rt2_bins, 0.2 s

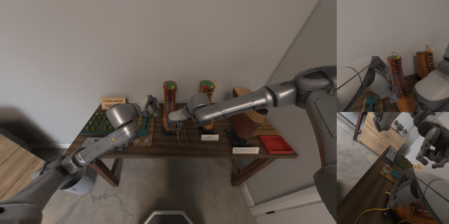R 554 -30 103, 9 1 -100, 13 99 2, 0, tips 19 45 122, 19 59 123, 7 47 72, -11 45 64. L 599 55 219, 32 -55 -77, -93 -1 -37, 6, tips 17 -35 122, 18 -67 124, 7 -47 80, -11 -43 71. Base. Head 0 42. Camera 139 1 615, 74 0 -67, 0 -100 0

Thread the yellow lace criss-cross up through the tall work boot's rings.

0 131 128 143 153 115 92 254 128 128 128 129 126 127 128 128 126 128 129 127 126 124 127 128 128 128 242 128 128 128 128 128 128 128 128 128 128 128 128 128 128 128 128 128
